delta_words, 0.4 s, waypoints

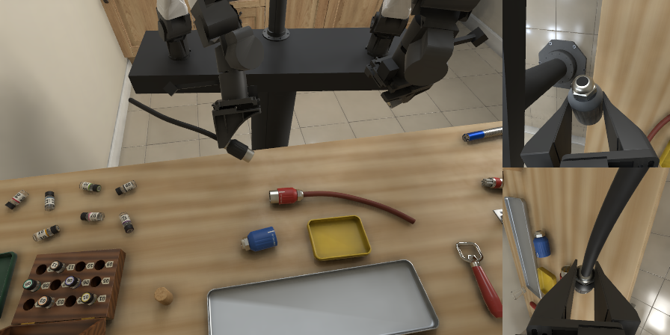R -71 472 406, 11 79 -60, -6 61 79, 23. L 336 411 497, 3 98 18, 32 16 -93, 39. Camera 1344, -1 82 58, 100 1 0

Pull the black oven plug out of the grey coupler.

R right 1 away 2 tipaway 3 ccw 2 tipright 2 close 10 L left 4 down 9 near 8 cw 5 tipleft 4 close 10
